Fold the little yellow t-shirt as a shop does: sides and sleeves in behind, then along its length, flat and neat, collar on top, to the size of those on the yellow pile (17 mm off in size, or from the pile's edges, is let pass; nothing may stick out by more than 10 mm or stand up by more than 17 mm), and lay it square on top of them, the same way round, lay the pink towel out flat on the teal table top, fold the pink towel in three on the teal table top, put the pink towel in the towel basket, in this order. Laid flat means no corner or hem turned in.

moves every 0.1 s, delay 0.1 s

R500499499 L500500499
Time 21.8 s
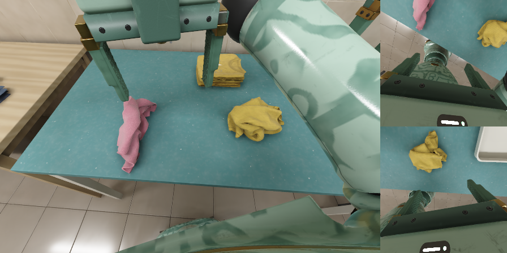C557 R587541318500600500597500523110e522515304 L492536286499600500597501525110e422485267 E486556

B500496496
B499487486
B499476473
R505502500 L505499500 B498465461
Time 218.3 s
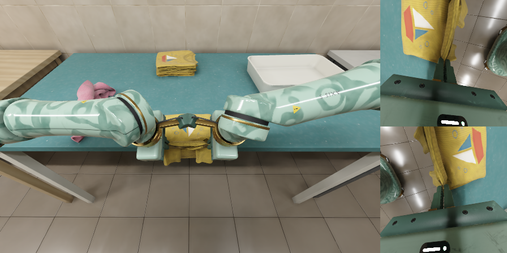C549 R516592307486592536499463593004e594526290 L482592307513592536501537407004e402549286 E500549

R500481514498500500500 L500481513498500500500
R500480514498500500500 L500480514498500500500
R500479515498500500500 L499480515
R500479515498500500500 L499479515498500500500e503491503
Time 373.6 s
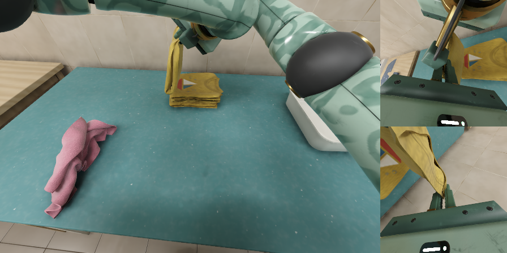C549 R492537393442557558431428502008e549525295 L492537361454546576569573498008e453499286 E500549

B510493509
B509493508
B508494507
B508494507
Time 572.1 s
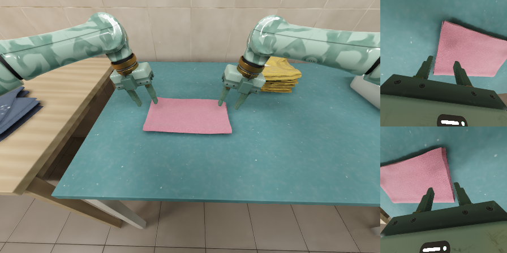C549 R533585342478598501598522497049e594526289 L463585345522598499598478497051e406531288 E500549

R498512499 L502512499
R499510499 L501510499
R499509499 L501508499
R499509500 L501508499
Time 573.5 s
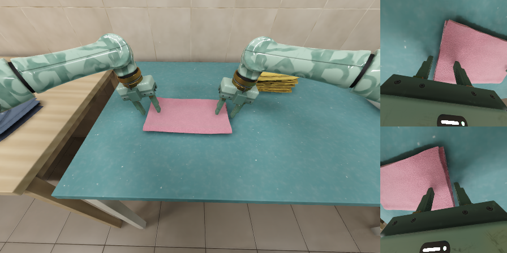C549 R532595342478598501598522497049e593531290 L464595345523597499597477498051e406537289 E500549

R499503499 L501503499
R499503500 L500503499
R499503500 L500503499
R500503499 L500503500
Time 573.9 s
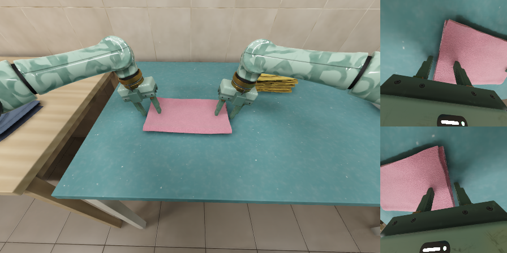C549 R532596342478598501598522497049e593532290 L464596345523597499597477498051e406538289 E500549

R500503499 L501503499
R500503499 L501503499
R499504499 L501504499
hold
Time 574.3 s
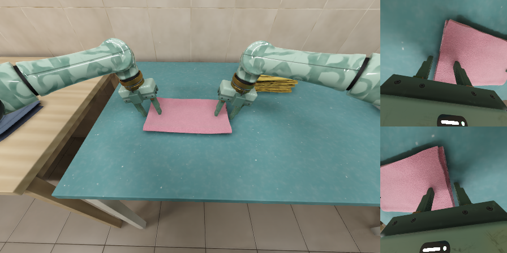C549 R532597342478598501598522497049e593533290 L464597345523597499597477498051e407538289 E500549

hold
R499504499500499501497 L501504499500500500496
R499504499500499502494 L502504500500500499493
R497503500 L504504500
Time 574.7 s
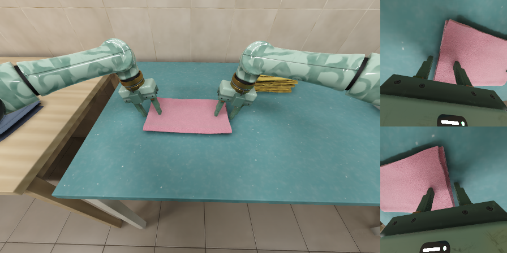C549 R532597342479598501598521498047e593533291 L464597345521598500598479498049e407538289 E500549

R496503500499500502496 L504503500500500498496
R495503500 L504503500
R496503500500500503496 L504503500500500498496
R496503500 L504503500500500497500
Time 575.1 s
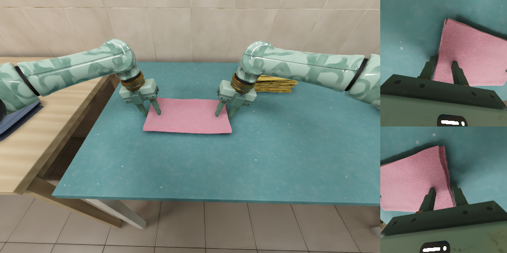C549 R531597342477597500597523498041e593533291 L465598345522597500597478498041e407538289 E500549

R497503500500500503496 L504503500500500497496
R496503500500499503500 L504503500500500497500
R497503500500499503497 L503503501500500497496
R496503500500500504500 L504503500500501496500
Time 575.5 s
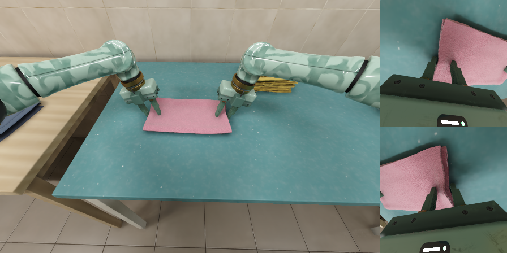C549 R530597342474597501597526498034e594534290 L466598345525597499597475498034e406539289 E500549

R496503501500500504496 L503503501500500496496
R496503501500500504500 L504503501500500496500
R497503501500500504495 L504503501500500496495
R496503501500500504500 L505503501500500496500
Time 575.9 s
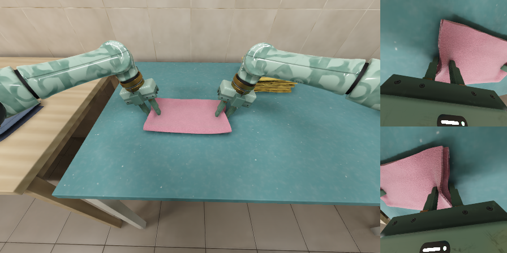C549 R529597342470595500595530498028e594535290 L467598345529596499596471498028e406540289 E500549

R497503501500500504496 L503503500500500496496
R496503501500500504500 L503503500500500496500
R497503500501500503497 L502503500500500496497
R496503500501500503500 L503503500500500497500
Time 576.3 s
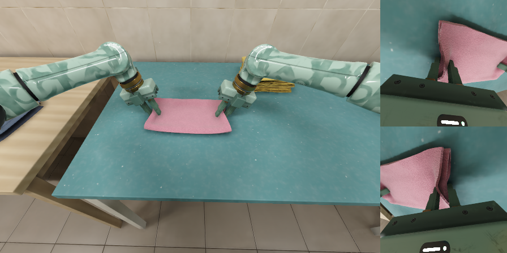C549 R528597342465594500594535498020e596537290 L468598345534594499594466498021e405542288 E500549

R497503500500500503495 L503503501500500498495
R496503500 L504503501500500498500
R497502501500500502494 L503502500500500498493
L502502500500500498500
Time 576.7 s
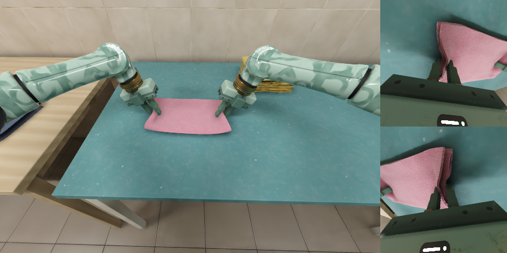C549 R528597342462593501593538498016e596538289 L469598345537593499593463498017e404542288 E500549

R498502501500500502500 L501502500
L501502500500500499500
R499502500
R499502500500500500490 L501502500500500500490
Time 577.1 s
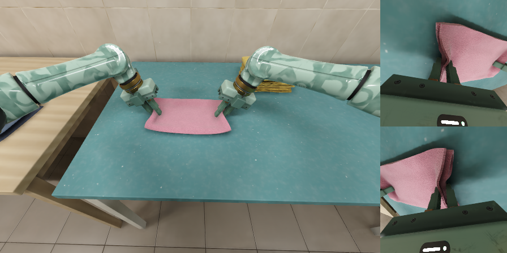C549 R527597342460592500592540498014e597538289 L469598345539592499592461498014e404543288 E500549

R498502500
R499501500500499499494
R499501500500499500494 L500501500
R499501500500500500494
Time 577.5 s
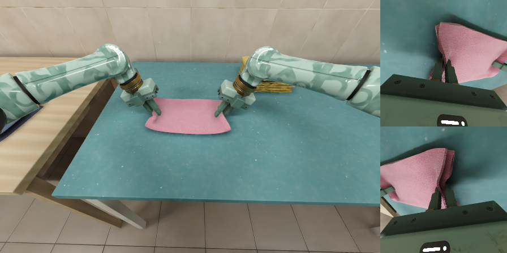C549 R527597342460592500592540498012e596538289 L469598345539592499592461498008e404543288 E500549

R500501500
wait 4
R500500500 L500500500
R500499500 L501499500
R499497500501500499500 L501497500
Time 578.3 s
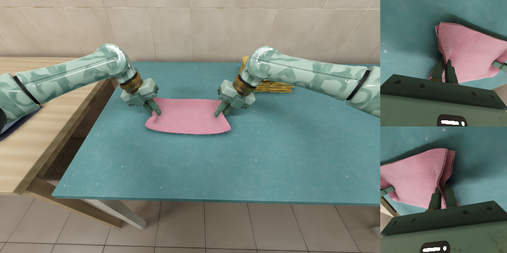C549 R527597342460592500592540498012e596538289 L469598345539592499592461498008e404543288 E500549

R499495500 L501495499
R499493500 L500494499
R500493499500500499500 L500493499
R499492499 L501492500
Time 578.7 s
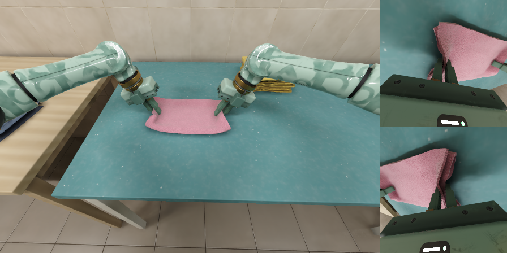C549 R526595342461592501592539498012e596537289 L470596345539592499592461498008e404542287 E500549

R499492499 L501491499
R499491500 L501490499
R499489500 L501489499501500500500
R498487499 L502488499
